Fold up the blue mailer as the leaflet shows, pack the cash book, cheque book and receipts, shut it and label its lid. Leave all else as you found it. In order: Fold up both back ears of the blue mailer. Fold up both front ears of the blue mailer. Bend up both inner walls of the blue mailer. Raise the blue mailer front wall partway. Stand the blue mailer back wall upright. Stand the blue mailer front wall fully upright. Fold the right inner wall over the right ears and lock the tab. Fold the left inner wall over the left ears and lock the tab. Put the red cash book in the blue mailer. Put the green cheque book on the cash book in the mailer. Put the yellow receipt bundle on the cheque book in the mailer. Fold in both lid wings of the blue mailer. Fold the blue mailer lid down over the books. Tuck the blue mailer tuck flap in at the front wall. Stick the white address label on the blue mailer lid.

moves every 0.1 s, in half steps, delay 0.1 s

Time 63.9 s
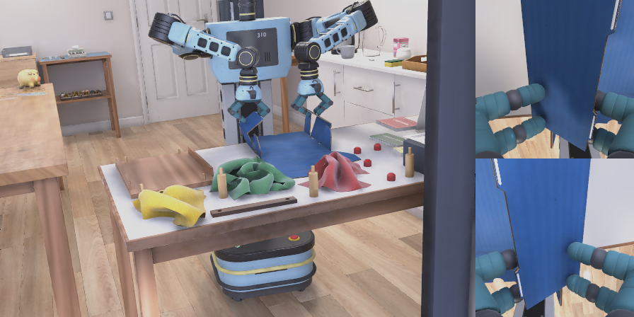C516 R503602706495600499402494483023t519480609i519519609m481519609r481480609e438521731 L557602716505600501402505482018t519518609i519484609m481483609r481517609e609524764

R485498499t500490506i500511506m500511506r500489506 L515498505t500510503i500488504m500489503r500510503
R465496494499500497500t500480517i500523521m500528522r500477520 L544496510500500504500t500522514i500469518m500471518r500524517
R446494492501500494500t500479520i500526522m500532523r500477521 L566490516499500506500t500523520i500462522m500464522r500526521
R437494492i500521516m500525517 L577482519498500508500t500516516i500469517m500469518r500519517
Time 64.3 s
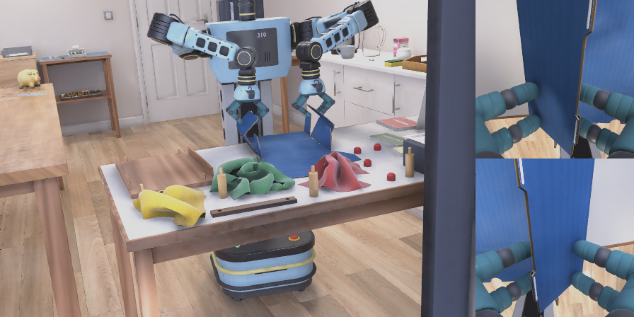C516 R501602706495600499402495483043t519470617i519529617m481529617r481471617e436521732 L560602716504600501402504482038t519527615i519473615m481473614r481526614e611524766

R439482493501500494500t500493507i500513508m500508506 L567454517499500506500i500490508m500486509r500510508
R444464493501500494500t500497502i500503502m500497500 L548414512t500504503i500505502m500502502
R458438495i500497499m500494498 L513388504i500509500m500508500r500501501e506460525
R472414498i500495498 L480382495m500508499e485452504
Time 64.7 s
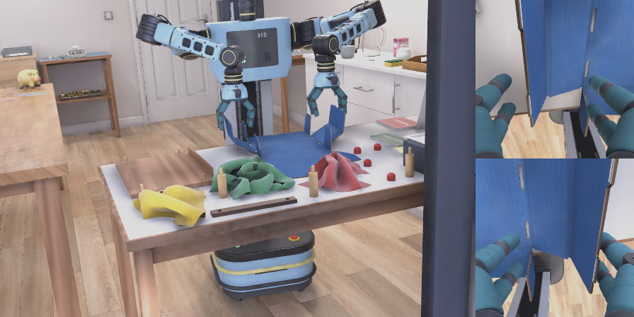C516 R491599704499600499402499483080t519455631i519551633m481550633r481455631e425521735 L571596719500600500402500482080t519544631i519448632m481447632r481546631e620524775

R490404506496500498500m500498499 L439410484e457456470
R504404520489500499500 L398454471e431468440
R522434542477500498500 L369494464
R541476568463500494500 L353516461
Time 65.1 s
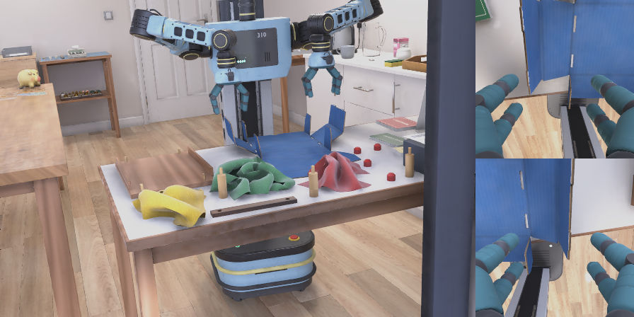C516 R488585705501600497402500483075t519454631i519546631m481546631r481455631e420516740 L564580716500600500402500482076t519546631i519454631m481454631r481546631e615517773

R551516584455500492500 L365546467
R554542588453500491500e529472499 L390578474
R543554572464498492500e538482489 L430608484
R529560547478498494500e536496484 L464630492
